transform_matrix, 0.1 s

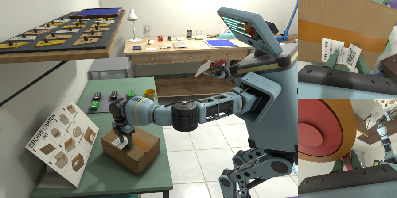R 435 -182 283, 28 78 56, -40 62 -67, 22. L 453 644 119, -8 -1 -100, -99 -6 8, 52. Base. Camera -141 1072 802, 60 -61 -51, -73 -69 -4
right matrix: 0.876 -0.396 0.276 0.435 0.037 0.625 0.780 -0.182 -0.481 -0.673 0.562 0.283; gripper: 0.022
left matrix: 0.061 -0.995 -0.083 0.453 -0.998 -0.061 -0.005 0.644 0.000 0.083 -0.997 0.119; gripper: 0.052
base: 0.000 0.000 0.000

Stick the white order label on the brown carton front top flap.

right matrix: 0.880 -0.391 0.271 0.435 0.035 0.622 0.782 -0.180 -0.475 -0.679 0.561 0.284; gripper: 0.000
left matrix: 0.061 -0.994 -0.089 0.451 -0.998 -0.061 -0.005 0.645 0.000 0.089 -0.996 0.114
